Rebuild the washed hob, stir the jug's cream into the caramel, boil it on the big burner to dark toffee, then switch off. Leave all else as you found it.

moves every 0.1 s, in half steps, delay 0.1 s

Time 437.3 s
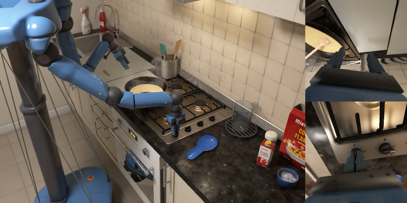C533 R527756572500600500585500553009e449687563 L455721713550587502496500600070e378717667

hold
hold
hold
hold
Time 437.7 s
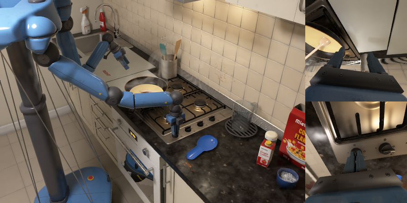C533 R527756572500600500585500553009e449687563 L455721713550587502496500600070e378717667

hold
hold
hold
hold
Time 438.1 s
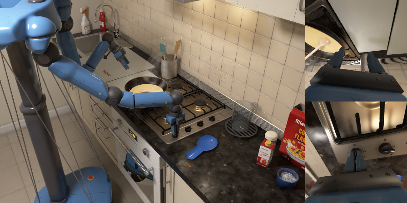C533 R527756572500600500585500553009e449687563 L455721713550587502496500600070e378717667

hold
hold
hold
hold
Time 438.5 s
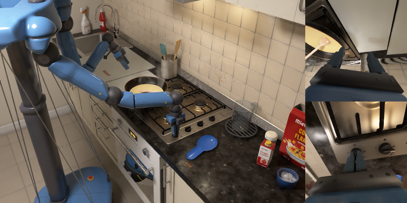C533 R527756572500600500585500553009e449687563 L455721713550587502496500600070e378717667

hold
hold
hold
hold
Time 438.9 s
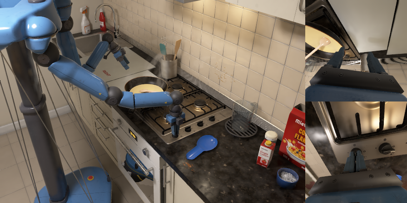C533 R527756572500600500585500553009e449687563 L455721713550587502496500600070e378717667

hold
hold
hold
hold
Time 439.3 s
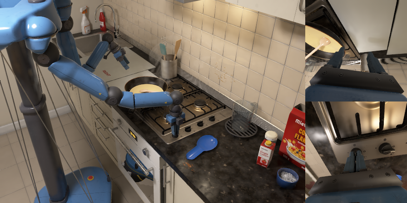C533 R527756572500600500585500553009e449687563 L455721713550587502496500600070e378717667

hold
hold
hold
hold
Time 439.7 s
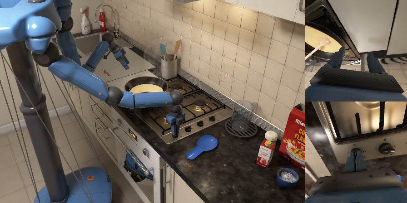C533 R527756572500600500585500553009e449687563 L455721713550587502496500600070e378717667

hold
hold
hold
hold
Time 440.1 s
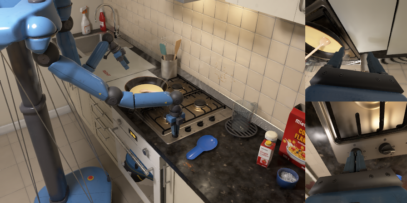C533 R527756572500600500585500553009e449687563 L455721713550587502496500600070e378717667

hold
hold
hold
hold
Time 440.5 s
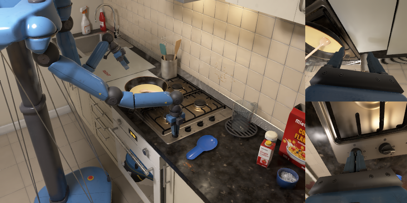C533 R527756572500600500585500553009e449687563 L455721713550587502496500600070e378717667

hold
hold
hold
hold
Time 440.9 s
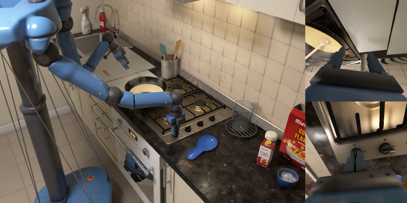C533 R527756572500600500585500553009e449687563 L455721713550587502496500600070e378717667

hold
hold
hold
hold
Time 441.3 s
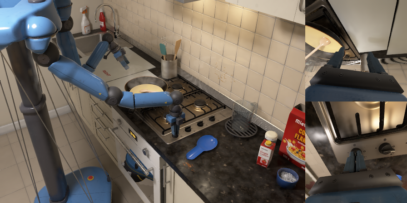C533 R527756572500600500585500553009e449687563 L455721713550587502496500600070e378717667

hold
hold
hold
hold
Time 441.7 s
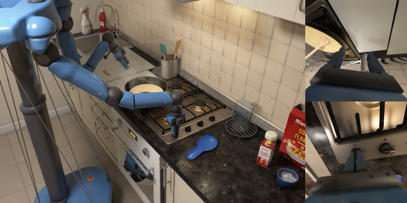C533 R527756572500600500585500553009e449687563 L455721713550587502496500600070e378717667

hold
hold
hold
hold
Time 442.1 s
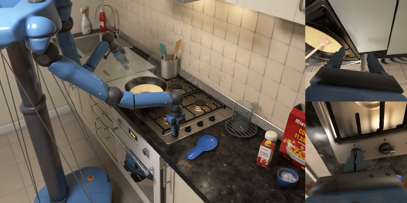C533 R527756572500600500585500553009e449687563 L455721713550587502496500600070e378717667

hold
hold
hold
hold
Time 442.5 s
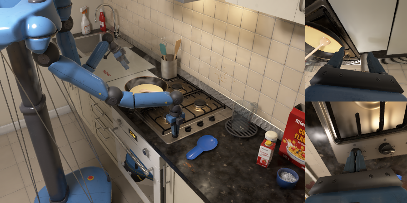C533 R527756572500600500585500553009e449687563 L455721713550587502496500600070e378717667

hold
hold
hold
hold
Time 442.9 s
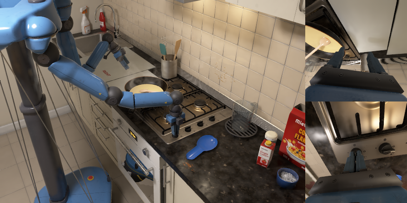C533 R527756572500600500585500553009e449687563 L455721713550587502496500600070e378717667

hold
hold
hold
hold
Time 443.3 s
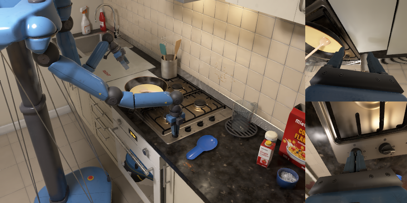C533 R527756572500600500585500553009e449687563 L455721713550587502496500600070e378717667

hold
hold
hold
hold
